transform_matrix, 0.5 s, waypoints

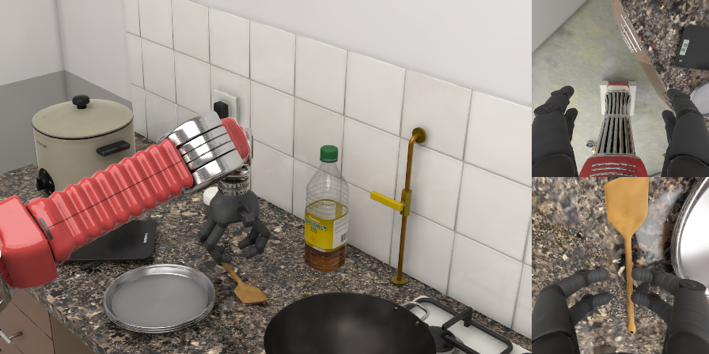R 523 -606 28, 0 0 -100, -29 96 0, 28, tips 18 -22 131, 18 22 130, -18 22 130, -18 -22 130. L 544 -19 292, 0 0 -100, 0 -100 0, 126, tips 18 74 147, 18 -74 147, -18 -74 147, -18 74 147. Camera -830 -512 882, 89 -10 -45, -11 -99 0
right matrix: -0.956 -0.295 -0.003 0.523 -0.295 0.956 -0.002 -0.606 0.003 -0.001 -1.000 0.028; gripper: 0.028; thumb: 0.018 -0.022 0.131; index: 0.018 0.022 0.130; middle: -0.018 0.022 0.130; ring: -0.018 -0.022 0.130
left matrix: 1.000 0.001 0.000 0.544 0.001 -1.000 -0.001 -0.019 0.000 0.001 -1.000 0.292; gripper: 0.126; thumb: 0.018 0.074 0.147; index: 0.018 -0.074 0.147; middle: -0.018 -0.074 0.147; ring: -0.018 0.074 0.147

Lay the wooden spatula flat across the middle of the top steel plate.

right matrix: -0.942 -0.337 0.002 0.549 -0.337 0.942 0.003 -0.582 -0.003 0.002 -1.000 0.018; ring: -0.018 -0.022 0.131
left matrix: 1.000 0.000 0.000 0.544 0.000 -1.000 0.000 -0.019 0.000 0.000 -1.000 0.292
